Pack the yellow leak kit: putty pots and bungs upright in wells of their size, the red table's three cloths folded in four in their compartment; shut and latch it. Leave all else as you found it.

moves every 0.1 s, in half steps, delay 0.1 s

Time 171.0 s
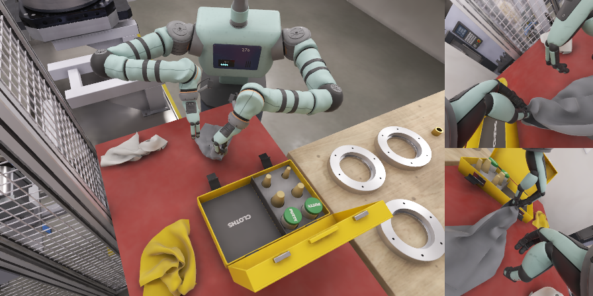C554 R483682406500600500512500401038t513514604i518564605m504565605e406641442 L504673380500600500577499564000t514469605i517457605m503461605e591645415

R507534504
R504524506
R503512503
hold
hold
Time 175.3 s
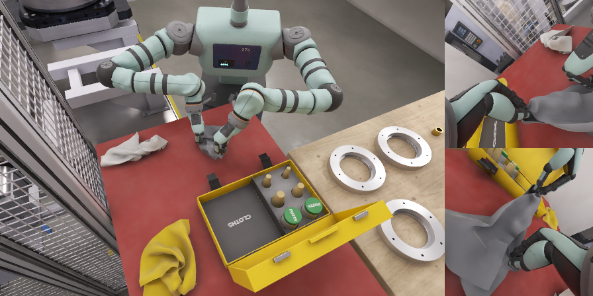C554 R484694407500600500512500401000t513532605i518542605m504540606e407647441 L504673380500600500577499564000t514469605i517457605m503461605e591645415

Ri497482491
hold
Rm501489493
hold
hold
hold
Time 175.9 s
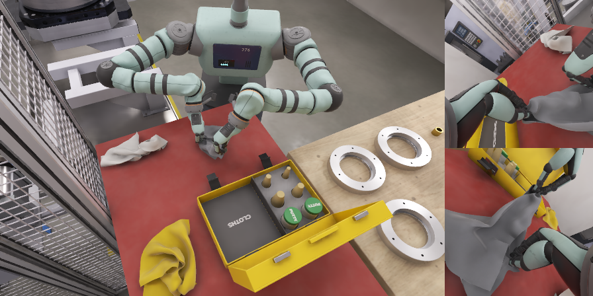C554 R484695407500600500512500401000t512532605i518541605m503539606e407647441 L504673380500600500577500564000t514469605i517457605m503461605e591645415

Rm502490494
hold
R499492502 L505490504
R497480501 L508482507
R498464499 L513474511
R496452499 L518466516
R494446498500502500500e496478505 L519460521
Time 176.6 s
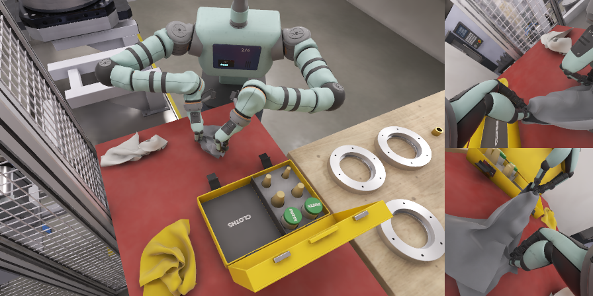C554 R484689406500600500512500401000t512533605i518541605m503539606e406643442 L506669381500600500576500564000t514469605i517457605m503461605e594642415

R492442498500504500500 L518456523
R490440493500504500500 L515458526500502500500
R487440489500506500500 L511458531
R486440491500508500500 L509460532500502500500
R486440491499508502500 L506460533500504500500
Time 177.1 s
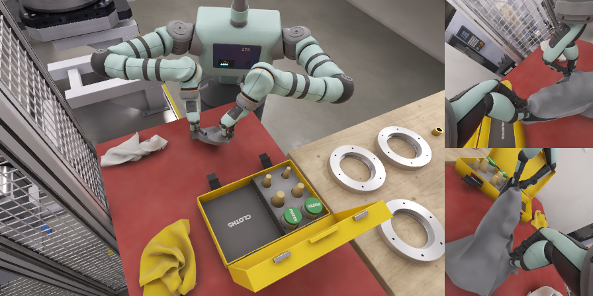C554 R481674404501600500508500400000t512533605i518541605m503539606e405634444 L509658388500600500577500564000t514469605i517457605m503461605e598634417

R486440491499506502500 L506460535
R486442491500506500500 L506460535502502501500
R487440494500506500500 L506462535502504501500e503484503
R489440494500506500500 L506462535
R489440494500506500500 L506462535500502500500
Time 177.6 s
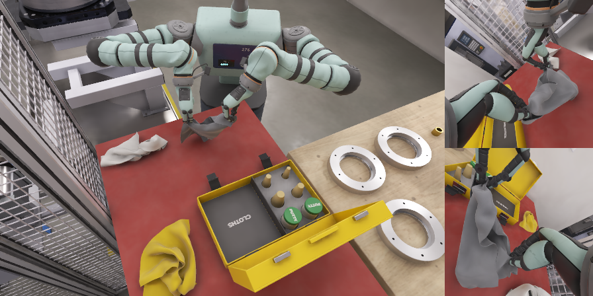C554 R476658402500600500502500400000t512533605i518541605m503539606e405626446 L511648397500600500579500561000t514469605i517457605m503461605e599627418

R489438494 L506460535500504500500
R490440497499504502500 L507460536
R490440497499504502500 L506460535501502498500
R490438497500504500500 L506460535500502500500
R490440497500504500500 L506462533500504500500
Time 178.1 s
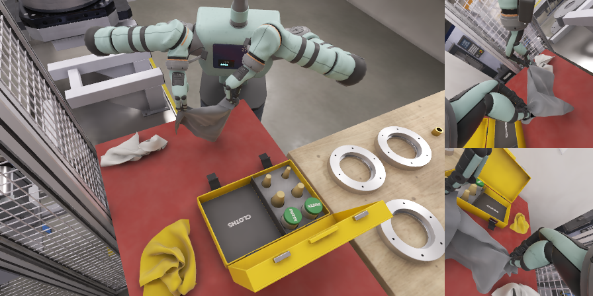C554 R473642400500600500498500400000t512533605i518541605m503539606e406617449 L512638406500600500580500559000t514469605i517457605m503461605e601619421

R492448498498504499500e508482501 L505466529
R492456499e509488499 L505472525
R494468500499502502500 L504478520500502500500
R497476501 L503484516
R500486500
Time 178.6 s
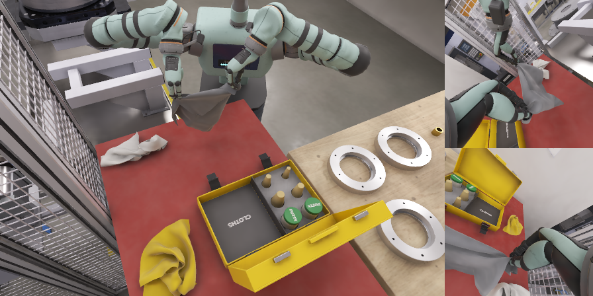C554 R471631399500600500495500400000t512533605i518541605m503539606e408613449 L513631412500600500582500558000t514469605i517457605m503461605e601614423

hold
L501496503
hold
hold
hold
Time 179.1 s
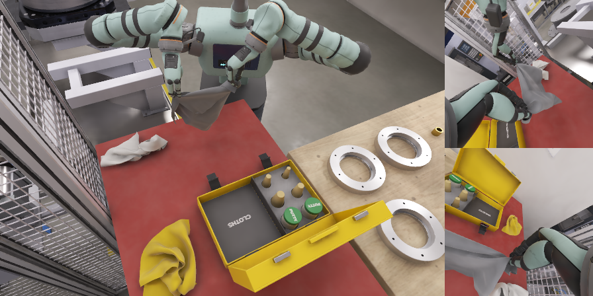C554 R471630399500600500495500400000t512533605i518541605m503539606e408613449 L513630413500600500582500558000t514469605i517457605m503461605e601613423

hold
hold
hold
hold
hold
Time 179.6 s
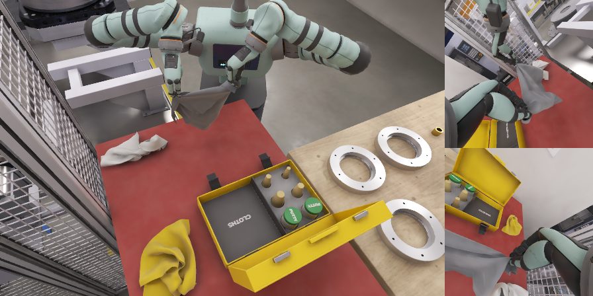C554 R471630399500600500495500400000t512533605i518541605m503539606e408613449 L513630413500600500582500558000t514469605i517457605m503461605e601613423

hold
hold
hold
hold
hold
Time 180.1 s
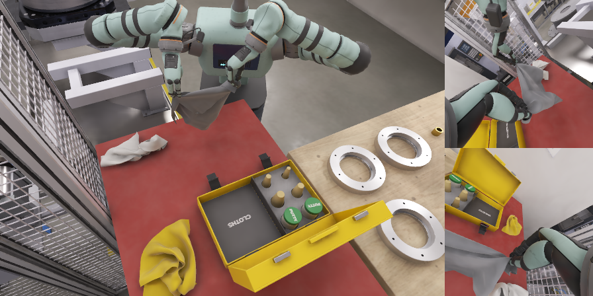C554 R471630399500600500495500400000t512533605i518541605m503539606e408613449 L513630413500600500582500558000t514469605i517457605m503461605e601613423

R504502506 L504502506500504500500
R509510511 L509504511500506500500
R514518515 L512506516500508500500
R517524518500498500500 L514510521500512500500
R521530521500496500500 L517514524502514501500
R522534522500496500500 L519514525500516500500
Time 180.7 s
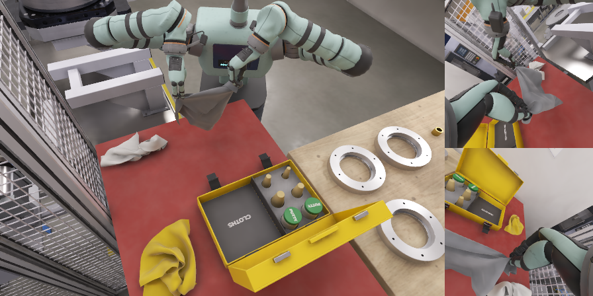C554 R474635402500600499496499400000t512533605i518541605m503539606e408615448 L515633416500600500586500551000t514469605i517457605m503461605e605617423

R522534522 L519514525500516500500
R522534522500498500500 L519516525501516498500
R522534524500496500500 L519516525501516498500
R522534524 L517516524502516501500
R522534524503496499500 L517514526502518501500
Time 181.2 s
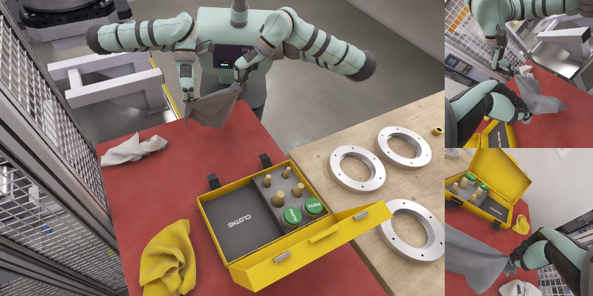C554 R480646408500600499499499400000t512533605i518541605m503539606e409618445 L520638422500600500593500538000t514469605i517457605m503461605e610622424

R522536522 L517516524500518500500e513528500
R515538518500498500500 L511524518501516498500e510536495
R507540511 L505532512501516498500
R495542503500498500500e493534496 L494538504500516500500
R487540494 L489540496500514500500
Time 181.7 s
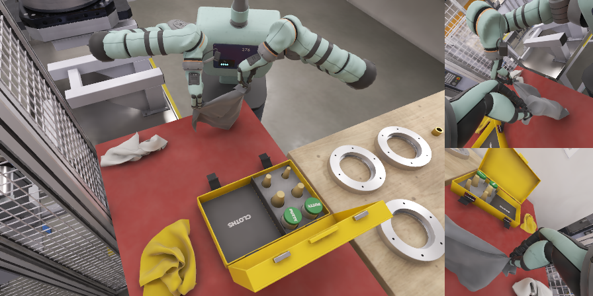C554 R484657412500600500502500400000t512533605i518541605m503539606e409624443 L523645427500600500597500523000t514469605i517457605m503462605e612631423

R482534484 L484538484501514498500
R480530477 L483532476500512500500
R481530475 L481530475500512500500
R481528473 L481530473500512500500
R480528471 L482530471500510500500
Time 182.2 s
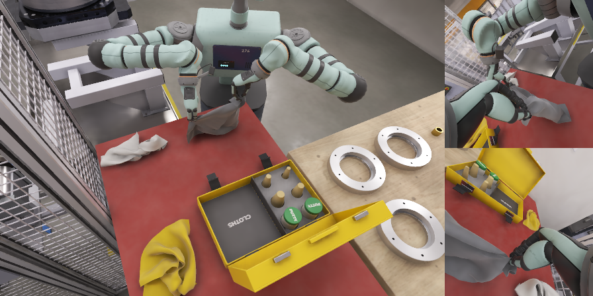C554 R479667406500600500502500400000t512533605i518541605m503539606e405631445 L518655421500600501599500510000t514469605i517457605m503462605e607642419

R480528471 L482530471500510500500
R483522476 L485524476500510500500
R487518481 L487518481498508499500
R492512487 L492514487498506499500
R494508492 L494510492
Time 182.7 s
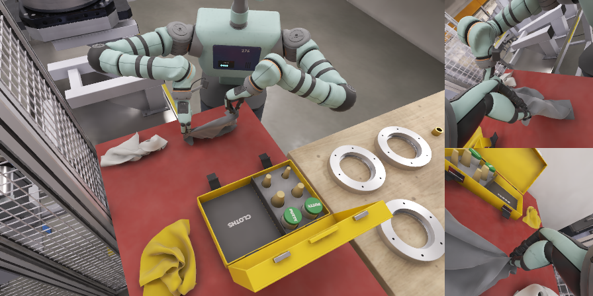C554 R474674398500600500502500400000t512533605i518541605m503539606e403635446 L514663414500600501600500501000t514469605i517457605m503462605e603649418

R497502497 L499504496499502502500
hold
hold
hold
hold
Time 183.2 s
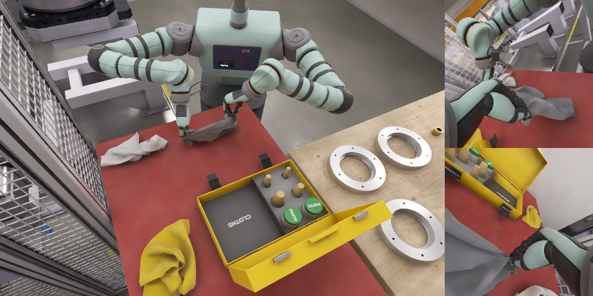C554 R474675397500600500502500400000t512533605i518541605m503539606e403636446 L513664413500600500600500500000t514469605i517457605m503462605e602650418

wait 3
R502500494 L501500496500496500500
R505502485 L504504487500492500500
R506502475 L507510477500490500500
R508504469 L509514471500486500500
R510506463 L511518466498482499500
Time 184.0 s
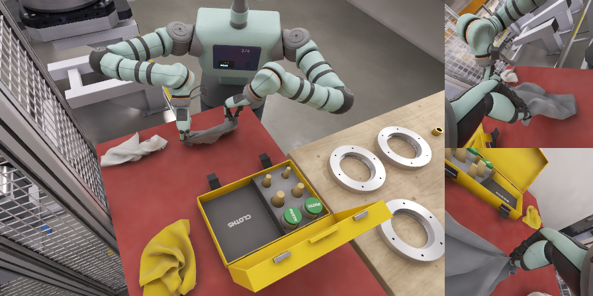C554 R475676392500600500502500400000t512533605i518541605m503539606e405637444 L514667408500600501600500508000t514469605i517457605m503462605e604651418

R509506459 L510518461498482499500e502520507
R509506459e521518479 L510520461500482500500
R508506461 L510520461500480500500
R508510461498502499500 L512522464498480499500
R510510463498504499500 L512522462498480499500
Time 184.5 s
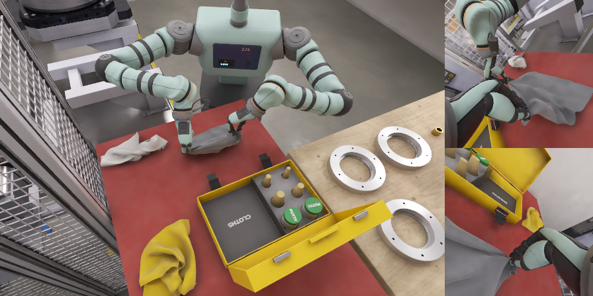C554 R477679380500600500501500400000t512533605i518541605m503539606e410640438 L517673397500600500597500526000t514469605i517457605m503462605e605655420

R509510465498504499500 L512524462500482500500
R508510467497504501500e523496482 L512524464500482500500
R508512469499506502500e523494482 L511524466498482499500
R508510469500506500500 L513524466498482499500
R509510473498504499500 L512520470500484500500
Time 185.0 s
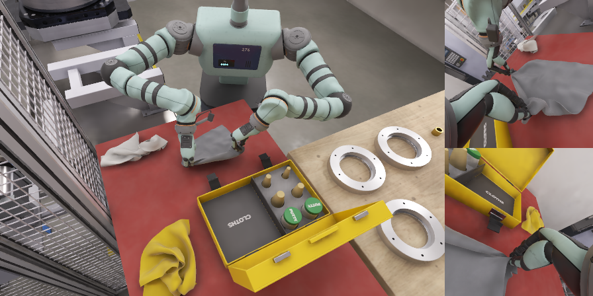C554 R479683370500600501497501400000t512533605i518541605m503539606e416641433 L520681386500600501591500542000t515469605i517457605m503462605e606659421

R507508479 L508516475500486500500
R503506484498502499500 L505512483498490499500
R501502490500502500500 L504506489498492499500
R501498496 L504502495
L502498501
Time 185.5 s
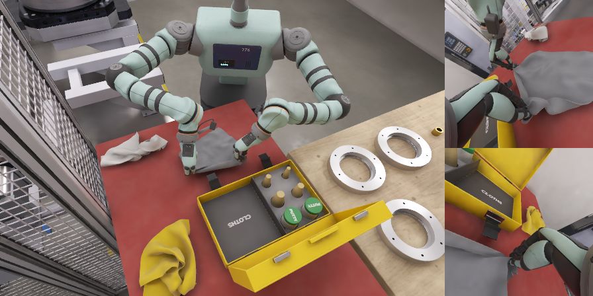C554 R480685366500600500495500400000t512533605i518541605m503539606e419642431 L521684381500600501586500550000t515469605i517457605m503462605e606661421

hold
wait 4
R497496501 L499496502
hold
L499498504
hold
